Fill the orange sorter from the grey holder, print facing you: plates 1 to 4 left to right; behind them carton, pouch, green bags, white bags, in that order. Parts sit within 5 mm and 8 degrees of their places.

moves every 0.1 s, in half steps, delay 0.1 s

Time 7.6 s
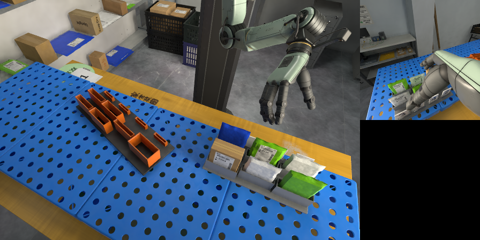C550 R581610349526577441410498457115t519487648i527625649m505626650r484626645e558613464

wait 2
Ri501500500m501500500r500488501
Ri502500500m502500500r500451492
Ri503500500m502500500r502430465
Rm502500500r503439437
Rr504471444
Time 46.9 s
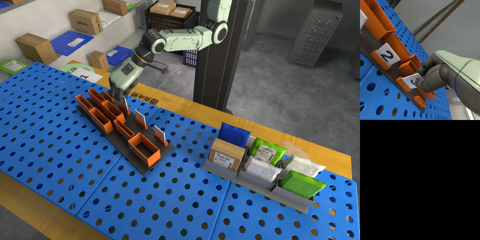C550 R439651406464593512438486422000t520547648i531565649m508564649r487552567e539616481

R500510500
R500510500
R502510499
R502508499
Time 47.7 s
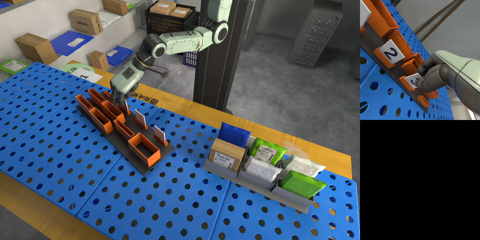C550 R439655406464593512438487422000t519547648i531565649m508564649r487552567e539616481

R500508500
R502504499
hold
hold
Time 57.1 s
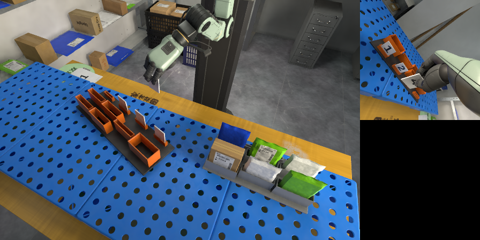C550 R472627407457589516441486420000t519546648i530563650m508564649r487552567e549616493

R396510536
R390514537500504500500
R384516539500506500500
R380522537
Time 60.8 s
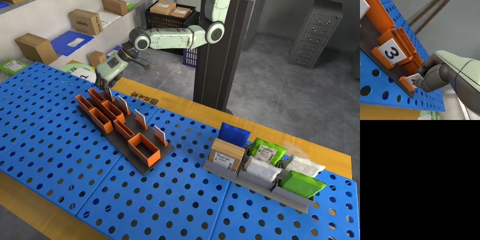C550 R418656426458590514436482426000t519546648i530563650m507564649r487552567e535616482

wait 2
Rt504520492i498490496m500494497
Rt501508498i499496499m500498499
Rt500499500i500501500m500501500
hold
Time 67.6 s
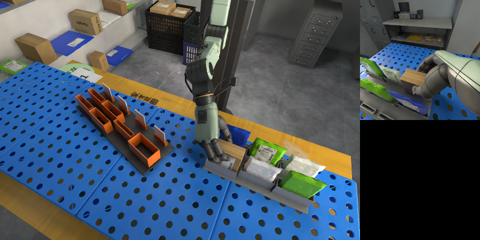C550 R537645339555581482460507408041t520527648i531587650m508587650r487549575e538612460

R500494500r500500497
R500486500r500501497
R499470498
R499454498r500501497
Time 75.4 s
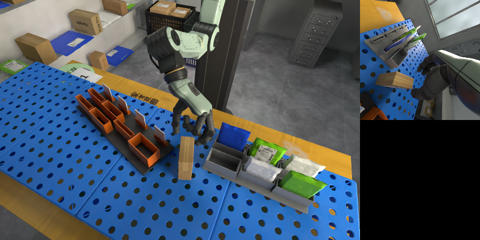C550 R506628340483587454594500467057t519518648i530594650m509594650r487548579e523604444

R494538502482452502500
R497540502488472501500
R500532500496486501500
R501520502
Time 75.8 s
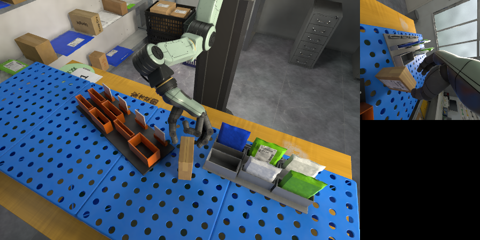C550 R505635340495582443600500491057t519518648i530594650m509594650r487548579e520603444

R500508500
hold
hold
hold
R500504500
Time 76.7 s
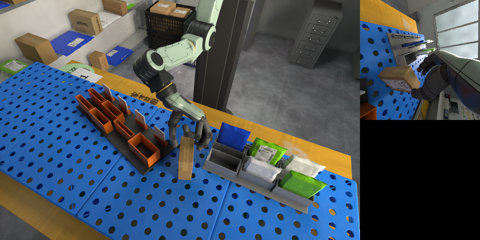C550 R505639340495582443600500491057t519518648i530594650m509594650r487548579e520603444

R500536500t501510499i500496500m499496499r500501498
R500526500t500502500i500498500m500498500r500500501
R500514500t500503500i500496500m500496500r500500501
Rt499497501i500496500m500496501
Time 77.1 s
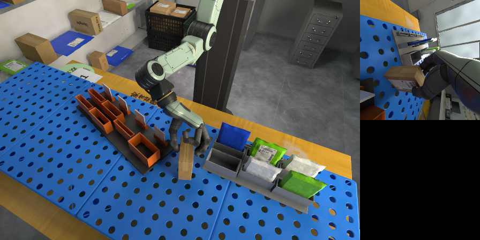C550 R505647340495582443600500491048t520524648i530591650m508591649r487549579e521604445

Ri500496500m500496500
Ri500496500m500495500
Ri500496500m500495500
Ri500496500m500495500
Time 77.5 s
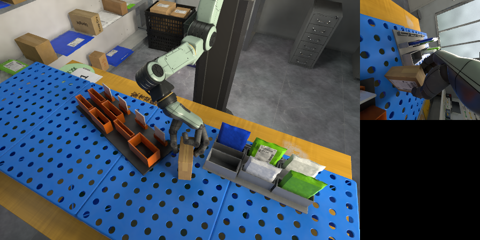C550 R505647340495582443600500491046t519521649i530587650m508587650r487548580e521604445

Ri500496500m500501500
Rt500503500i501500500m500499500
Rt501513498i500497499m500495498r500500498
Rt502523495i499492498m500490497r500500496
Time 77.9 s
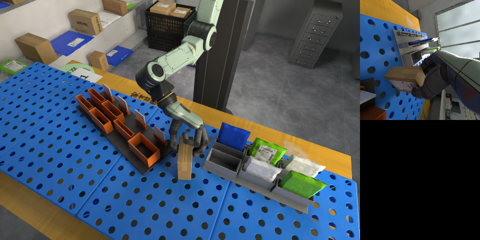C550 R505647340495582443600500491045t519521649i531584650m508585650r487548580e521604445

R500494500t502527494i498488497m500487496
R500486500t502525494r500500496
R500470500t502525494i499486497m499486495r500500497
R501454502500502500500r500500497
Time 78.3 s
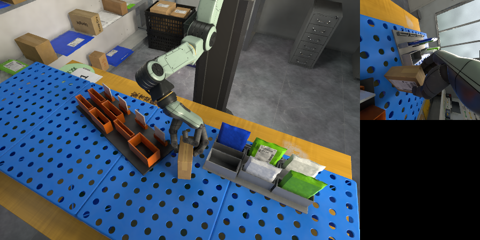C550 R505646340495582443600500491040t520525648i530584650m509584650r487548576e521604445

R497438502500510500500r500500497
R491432504500522500500
R478436507500544500500i498487497r500501497
R469446508500564500500
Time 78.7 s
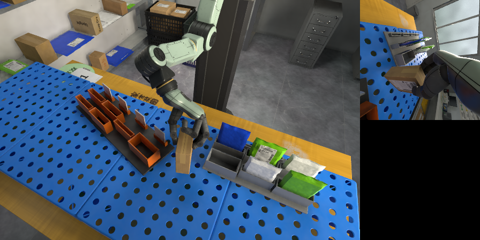C550 R504634341490582444598500482040t520524649i531584650m508584650r487548572e521605446

R465458509499574498500m499487496r500501497
R462464508498578501500
R464472507498576501500r500501498
R464476507498574501500
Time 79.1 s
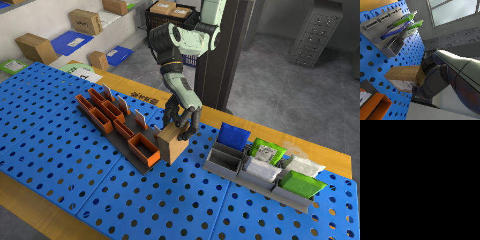C550 R495624343463582457576500434040t520524649i530584650m508583650r487550569e528609454

R463480506498572501500r499502499
R462480504499572503500
R462484504499572503500
R461486502499572503500
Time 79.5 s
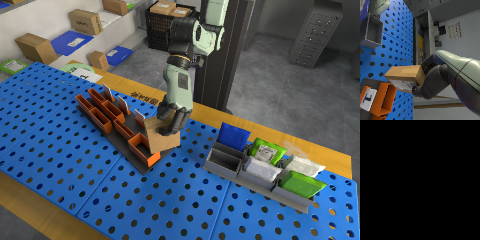C550 R486619346446582483530500405040t520524649i530584650m508583650r486551567e532610454

R459488503501574502500
R455492504501578502500
R455498504501578502500
R456508503501572502500
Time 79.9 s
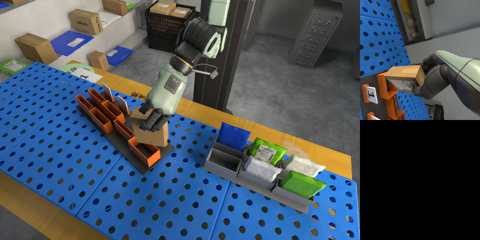C550 R476617349446583515473500404040t520524649i530584650m508583650r486552567e533606444

R462518504502560503500
R473532503502542503500
R487538502501524502500t501526494
R497534502
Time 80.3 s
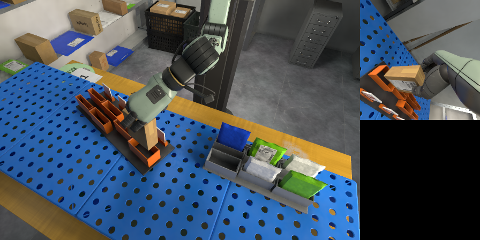C550 R468622351458582539432500427040t520524649i530584650m508583650r486552567e531599432

R500522500500502500500
R500512500
R500504500
hold
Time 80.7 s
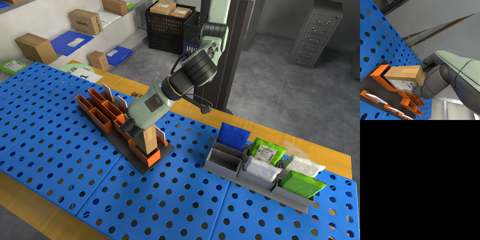C550 R468626351459582540430500428040t520524649i530584650m508583650r486552567e531599432

hold
hold
R500500500
R499504498501498502500
R498508497503498501500
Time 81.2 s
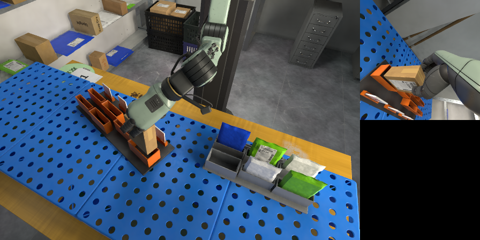C550 R468627351459582540431500428040t520524649i530584650m508583650r486552567e531600433

R499508498503498501500
R497506499500498500500
R500508500500498500500
R500508500t500526494m500487496
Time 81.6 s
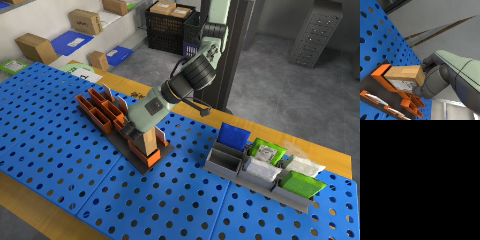C550 R467629350458581540432501427040t520524649i530584650m508583650r486552567e531600433

R500510500
R500510500
R500508500
R500508500
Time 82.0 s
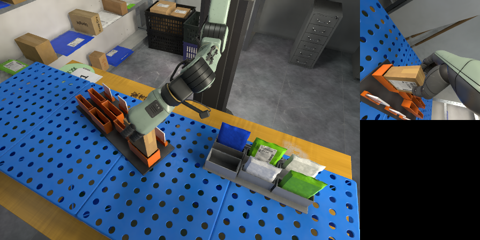C550 R467631350458581540432501427040t519524649i530584650m508584650r486552567e531600433

R501510502
R501508502
hold
hold
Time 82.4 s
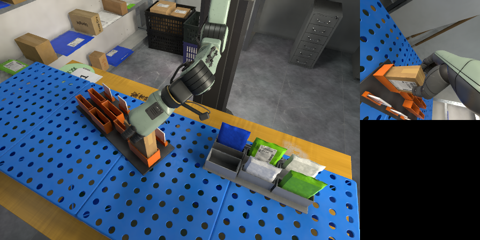C550 R467633350458581540432500427040t519524649i530584650m508584650r486552567e531600434

hold
R500504500
R500512500
R501526502
R501538502
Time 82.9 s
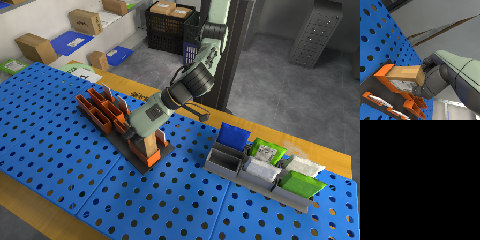C550 R467635350458581540432500427040t519524649i530584650m508584650r486552567e531600434

R502540499
R502536499
R502524499
R501512502t501519496i499490498m500490497
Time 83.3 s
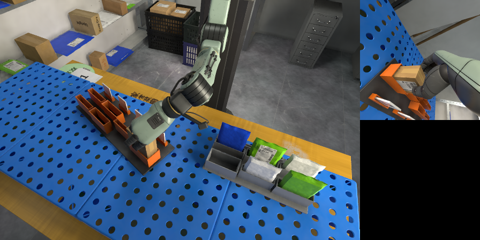C550 R468644350458581540432501427040t519524649i530584650m508584650r486552567e532601435

Rt500507499i500497499m500496499
Rt500499500i500501500m500501500
hold
Rt500499500m500501500
Rt500499500i500501500
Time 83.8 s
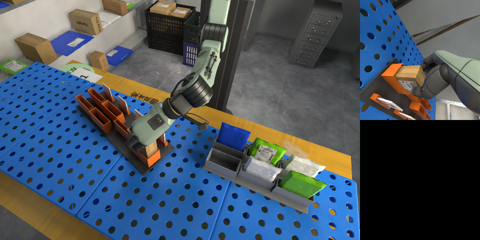C550 R468644350458581540432501427044t519522649i531586650m508586650r486552567e532601435

Rt500497500i500503500m500503500
Rt500494500i500508500m500509500r500499503
Rt500495500i500508500m500509499r500499506
Rt500498500i500505500m500505499r500499506
Rt500501500r500499507
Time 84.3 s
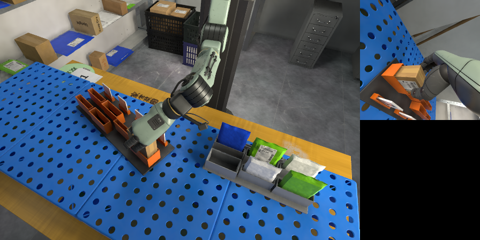C550 R468644350458581540432501427058t519517649i531593650m508594650r486551572e532601435

Rr501499506
Rr501498505
hold
hold
R500496500r500500501
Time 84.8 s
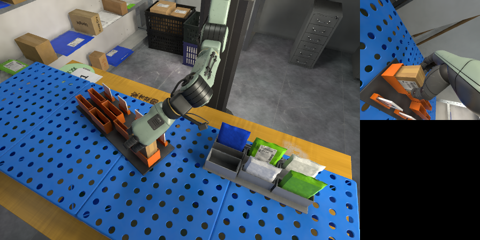C550 R468644350458581540432501427057t519518649i531594650m508594649r487549579e532601435

R500488500
R500470500
R503452501
R513438501
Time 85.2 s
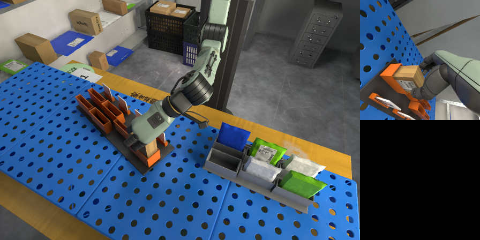C550 R468641350458581540432501427057t519518649i531594650m508594649r487549580e532601435

R528434503500498500500t500502500i500498500m500499500
R560440503500494500500t500504500i500496500m500496500
R591448507502490499500t501506500i500497500m500498500r500500499
R611458508502488499500t500501500i500499500r499500500
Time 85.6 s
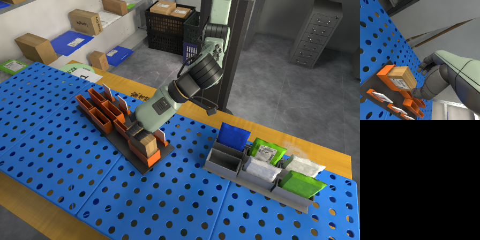C550 R475628350457582538434500425054t519520649i531592650m508593649r487549580e534601435

R621468508500488500500t500502500i500497500m500498500
R625476508500488500500t500504500i500494500m500494500
R625480508502488499500t500506500i500491500m500491500
R625486508502488499500t500508500i500490500m500489500r501500500
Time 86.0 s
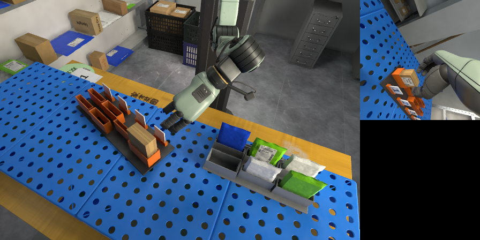C550 R500620351453582533442499419046t520523649i531588650m508589649r486549580e544604438

R625490508502488499500t500510500i500495500m500490500
R624496509502488499500t500504500i500495500m500496500
R621504508502490499500t500504500i500497500m500497500
R605516507502490499500t500503499
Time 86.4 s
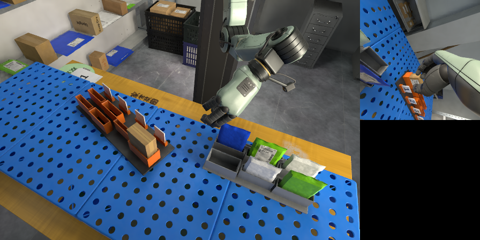C550 R527617352450582528450499413026t520533649i531579650m508578649r487549580e554605441

R584526504502492499500t501511497i499495498m500494498r500500497
R555532504502496499500t500502500i500499500m500499500r499500500
R528534503t500504499i500497499m500498499r500500499
R508526502499498498500t499495501i501502501m500503501r500500502
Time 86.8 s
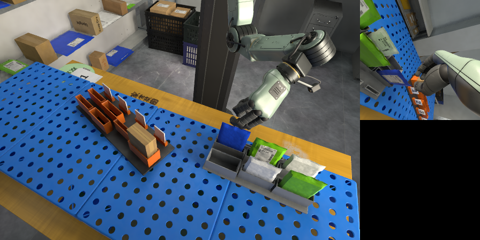C550 R546622353448582526455500411015t520540647i530575649m508574648r487549578e560605442

R503514501t499497501m500502501
R500506500
hold
hold
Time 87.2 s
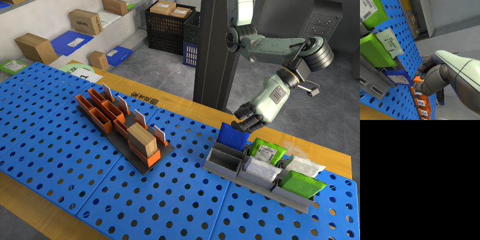C550 R547626353448582525456500410022t519536649i531576650m508577650r487549580e560606444

hold
R500504500
R500510500
R500524500
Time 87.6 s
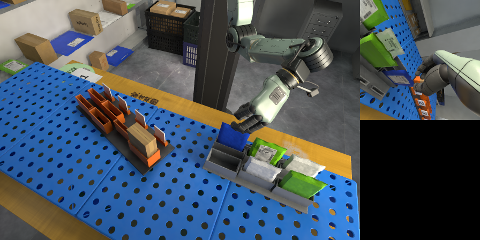C550 R547627353449582525456500410022t519535649i531576650m508577650r487549580e560606444

R500538500t500503500i500498500m500498500
R500542500i500499500m500499500
R501538502502500499500t501510498i499496499m500496499r500500498
R501526502t500503500i500498500m500498500r500499500
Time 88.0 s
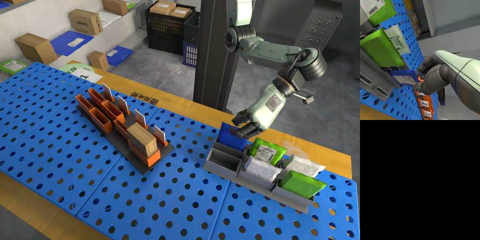C550 R547634353449582525455500410018t519538649i531575650m508575650r487549580e560607446

R498512501t500504500i500496500m500495500
R498504501i500497501r500500501
Rt500503500i500495500m500495500
Rt500504500i500495500m500495500
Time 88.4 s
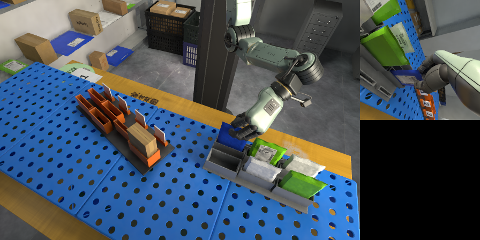C550 R547637353449582526455501410009t520543649i531571650m508571650r487548580e559607446

Rt500504500i500494500m500495500
Rt500504499i499497499m500498499
Rt501514495i498494497m499495497r500500497
Rt502524490i498490495m499491494r500500496
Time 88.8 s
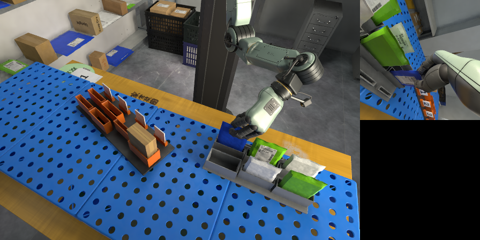C550 R547637353449582526456501410006t520543649i531568650m508568650r487548580e559607447

Rt503525489i498489495m499489494
Rt503524490i498487495r500500496
R500494500
R500488500r500500497
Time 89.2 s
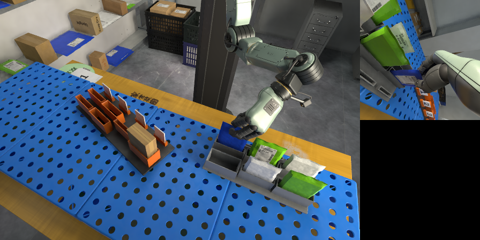C550 R547637353449582526456501410003t520546648i531568650m508568649r487548575e559607447

R500472500r500501497
R500458500
R500448500r500501497
R500444500
